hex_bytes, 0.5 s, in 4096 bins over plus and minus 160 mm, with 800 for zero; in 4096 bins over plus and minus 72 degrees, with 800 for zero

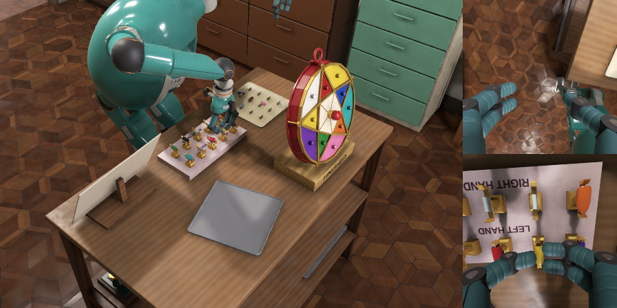R -11 1028 1213, 0 100 0, 64 0 77, 6, tips 0 -13 130, 12 11 130, -12 10 130. L 211 879 1765, 0 100 -1, -48 -1 -88, 60, tips 0 39 145, 12 -38 146, -12 -38 146. Base. Camera 1090, 1 68 73, 100 -2 0

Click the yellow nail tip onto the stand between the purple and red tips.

801801846800800800FFF800800800800800800800800800800800800800800800861800800800800800800800800800800800800
